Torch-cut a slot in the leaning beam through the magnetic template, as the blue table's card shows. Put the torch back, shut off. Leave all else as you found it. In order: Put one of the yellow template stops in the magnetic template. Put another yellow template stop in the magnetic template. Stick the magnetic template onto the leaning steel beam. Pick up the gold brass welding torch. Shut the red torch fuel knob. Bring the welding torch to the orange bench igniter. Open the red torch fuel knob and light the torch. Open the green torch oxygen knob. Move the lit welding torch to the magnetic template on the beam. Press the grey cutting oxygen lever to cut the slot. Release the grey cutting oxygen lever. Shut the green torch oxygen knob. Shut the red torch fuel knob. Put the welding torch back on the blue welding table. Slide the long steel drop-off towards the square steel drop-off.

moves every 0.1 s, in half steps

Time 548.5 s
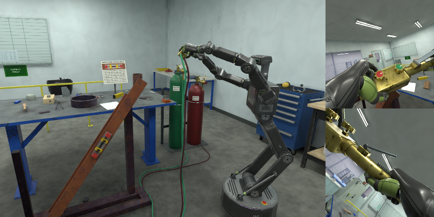C517 R535522741407536503464409478000t576558600i520533582m506528574r492525573l481526574e644571768 L540520680451562561574567491039t515489624i514415625m507455563r490457556l478458551e652535623

R512488502492502493500 B522494427
B523494424
B524494421
R514488503491500495500 B524494420
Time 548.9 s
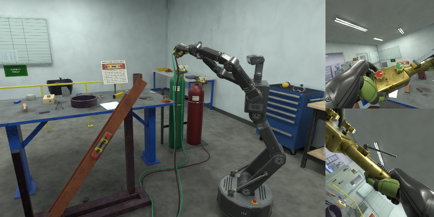C517 R541522781409536522460409486000t577558599i520533582m506528574r492525573l481526574e655571787 L533520719465562570570567476039t515489624i514415625m507455563r490457556l478458551e629535644

B525493418
R511488498491500495500 B525493418
R511490499 B524494419
B524494421
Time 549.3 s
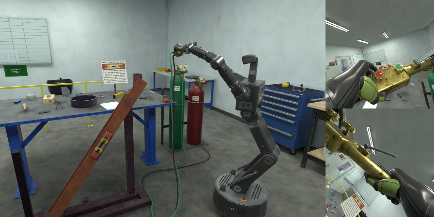C517 R558522827418537544457410495000t577558599i520533582m506528574r492525573l481526574e671570805 L536520769483562576562567459039t515489624i514415625m507455563r490457556l478458551e611535672

R513490494491500497500 B523494425
B522494428
R510490495491502497500 B520495433
R511488493490500499500 B519496438
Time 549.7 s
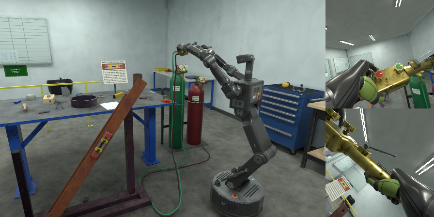C517 R587522866431537562457410506000t577558599i520533582m506528574r492525573l481526574e688570816 L551520815502562578551567445039t515489624i513415625m507455563r490457556l478458551e601535700

R509490493489500501500 B517496445
B515497452
R508490490491500501500 B512497460
B509498468
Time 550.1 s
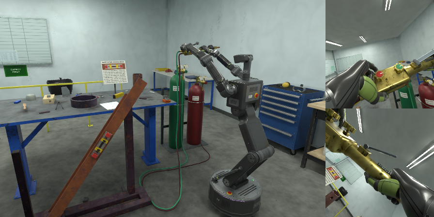C517 R607522885440537571458410511000t576558599i520533582m506528574r492525573l481526574e701570822 L565520840513563577543567439039t515489624i514415625m507455563r490457556l478458551e598535720

R506490487490500503500 B507499477
B505499486
R501490490490500505500 B502499494
hold
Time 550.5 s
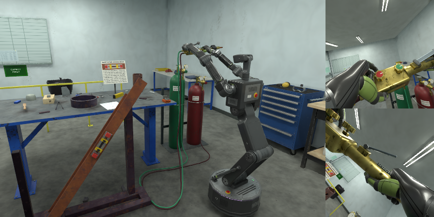C517 R612522889442536573460409513000t577558600i520533582m506528574r492525573l481526574e706571824 L569520846515562577540567437039t515489624i514415625m507455563r490457556l478458551e597535727

hold
hold
R508490494488500504500
R508492494
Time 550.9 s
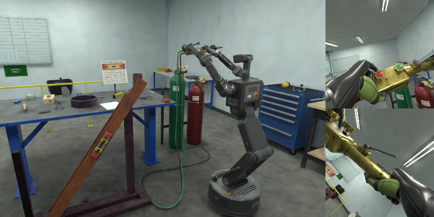C517 R612522889442536573460409513000t577558600i520533582m506528574r492525573l481526574e706571824 L569520845516562577540567438039t515489624i514415625m507455563r490457556l478458551e597535727

hold
hold
hold
hold
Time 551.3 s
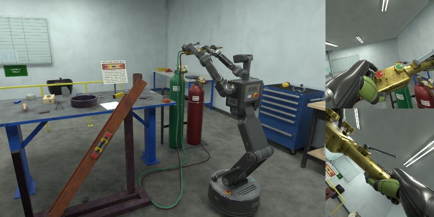C517 R612522889442536573460409513000t576558600i520533582m506528574r492525573l481526574e706571824 L569520845516562577540567437039t515489624i514415625m507455563r490457556l478458551e597535727

R505490491491500501500 L505498493
hold
R506492494 Lt498463491
L506494494
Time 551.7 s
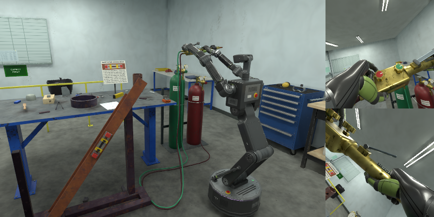C517 R612522889442536573459410513000t577558599i520533582m506528574r492525573l481526574e706571824 L568520845516562577540567437039t515489624i514415625m507455563r490457556l478458551e597535727

hold
hold
hold
hold
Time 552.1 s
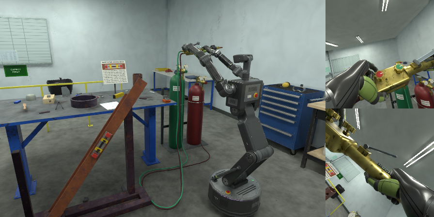C517 R612522889442536573460409513000t577558599i520533582m506528574r492525573l481526574e706571824 L569520845515562577540567437039t514489624i514415625m507455563r490457556l478458551e597535727

hold
hold
hold
hold
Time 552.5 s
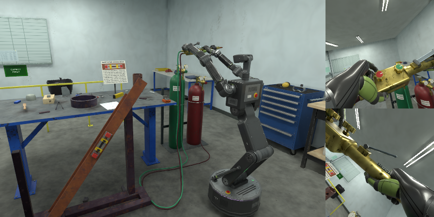C517 R612522889442536573460409513000t577558599i520533582m506528574r492525573l481526574e706571824 L569520845515562577540567437039t514489624i514415625m507455563r490457556l478458551e597535727

B500501500
R507490492488500504500 B499505498
B497511496
R502490488490500503500 B495518493
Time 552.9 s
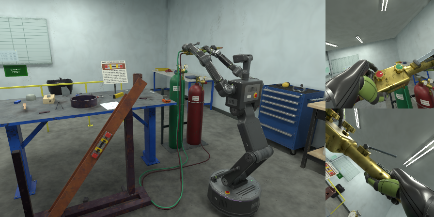C517 R612523889443537573460409514000t576558600i520533582m506528574r492525573l481526574e705571822 L569520845516563576540567437039t514489624i514415625m507455563r490457556l478458551e596535726

B494524492
B493530490
B492535488
B491540486
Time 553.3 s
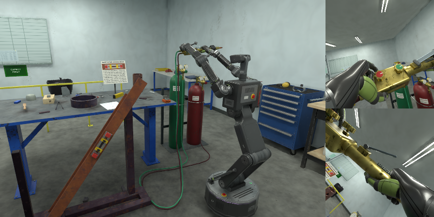C517 R607522880445536575461409515000t576558600i520533582m506528574r492525573l481526574e699571813 L562520838519562576538567436039t514489624i514415625m507455563r490457556l478458551e587535719

B490544484
B489548482
B488552481
B487555480
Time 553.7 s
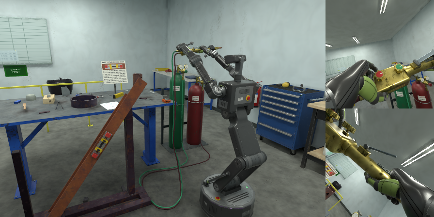C517 R601522870449536578461409517000t576558600i520533582m506528574r492525573l481526574e688571798 L553520831523562575534567434039t514489624i514415625m507455563r490457556l478458551e572535711

B487559479
B486561478
B486564478
B486564478
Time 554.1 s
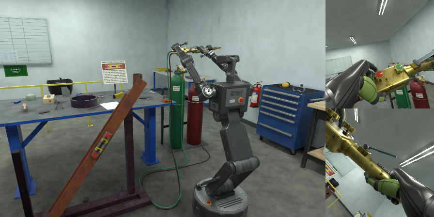C517 R590522856455536582463409519000t576558600i520533582m506528574r492525573l481526574e674571779 L540520820528562573530567432039t514489624i514415625m507455563r490457556l478458551e552535700

B486565477
B485566476
B485565476
B485564477
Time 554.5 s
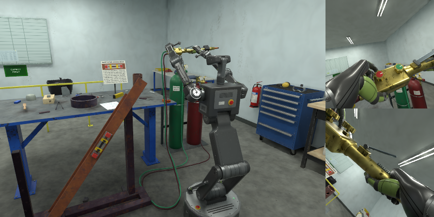C517 R579522843461536585464409522000t576558600i520533582m506528574r492525573l481526574e657571760 L527520811533562571525567430039t514489624i514415625m507455563r490457556l478458551e530535690

B486562478
R505490491490500505500 B487561479
B487558479
B488554481
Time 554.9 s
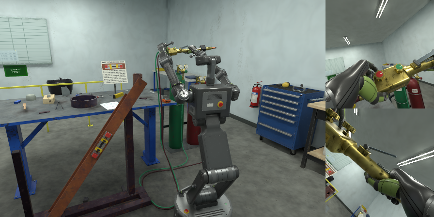C517 R567522832466536587465410524000t576558600i520533582m506528574r492525573l481526574e640571744 L513520803537562569520567428039t514489624i513415625m507455563r490457556l478458551e508535683

R508492494490500505500 B488550482
B489546483
B490542485
B492538487
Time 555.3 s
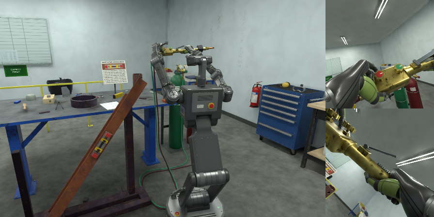C517 R560522825470537588466410526000t577558599i520533582m506528574r492525573l481526574e626571732 L504520798540562567517567428039t514489624i513415625m507455563r490457556l478458551e492535677

B493532488
B494527490
B495521492
B496515495
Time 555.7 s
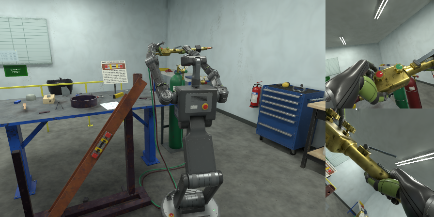C517 R553522820473537589467410527000t576558599i520533582m506528574r492525573l481526574e618571725 L497520795543562566515567427039t514489624i513415625m507455563r490457556l478458551e482535675

R510490489492500506500 B497509497
R510490489 B499504498
B498505498
B494512497
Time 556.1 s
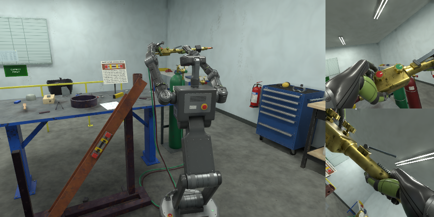C517 R554523819474537589467410528000t577558599i520533582m506528574r492525573l481526574e616571723 L498520795543563565514567427039t514489624i513415625m507455563r490457556l478458551e479535674

B490522495
B487530493
B484538491
R487486483 Lt497463491i506536492 B480545489
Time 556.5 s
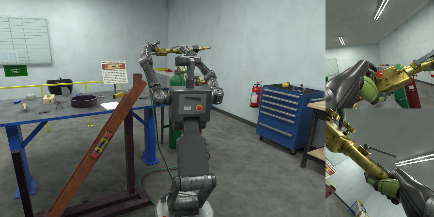C517 R544522810476537590468410528000t576558599i520533582m506528574r492525573l481526574e606570715 L487520787544562564513567427039t514489624i513415625m507455563r490457556l478458551e468535668

B478551487
B476555486
B475558485
B474559485
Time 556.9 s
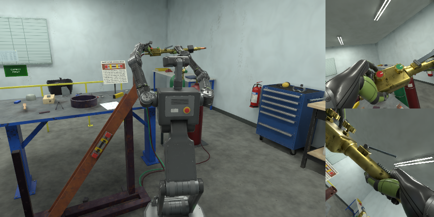C517 R530522797480536591469410529000t576558599i520533582m506528574r492525573l481526574e588571699 L472520776547562562510567426039t514489624i515415625m507455563r490457556l478458551e449535658

B474561485
B474561485
B474560485
B476556486
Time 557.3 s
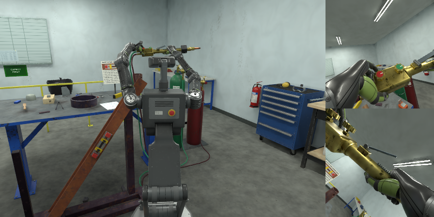C517 R513522783484536592470410531000t576558599i520533582m506528574r492525573l481526574e567571683 L454520765550562560507567426039t514489624i515415625m507455563r490457556l478458551e426535648

B478552487
B479548488
B482541489
B485533491
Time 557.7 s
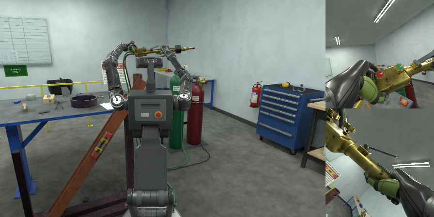C517 R500522773487536592471410532000t576558599i520533582m506528574r492525573l481526574e550571670 L440520757552562558504567425039t514489624i515415625m507455563r490457556l478458551e408535642

B489526493
Lt498463491 B492517496
B496509498
hold
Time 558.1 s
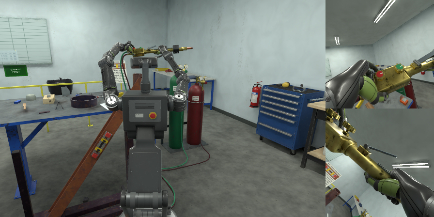C517 R496522770488536592472410532000t576558599i520533582m506528574r492525573l481526574e543571666 L436520755553562558503567425039t515489624i515415625m507455563r490457556l478458551e401535639

hold
hold
hold
hold
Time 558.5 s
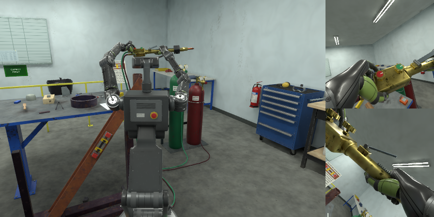C517 R497523771488537592472410532000t576558599i520533582m506528574r492525573l481526574e543571666 L437520755553562558503566425039t515489624i515415625m507455563r490457556l478458551e400535639

hold
hold
hold
hold
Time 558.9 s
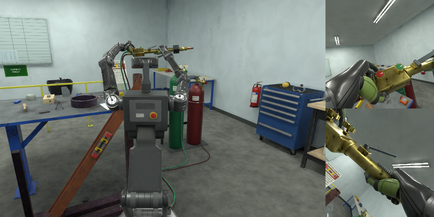C517 R496522770488537592472410532000t577558599i520533582m506528574r492525573l481526574e543571666 L436520755553562558503567425039t515489624i515415625m507455563r490457556l478458551e400535638

R503492492492500506500 L502498494501502503500t499463491
L501496492
hold
R500490487492500506500 L499494489502502501500
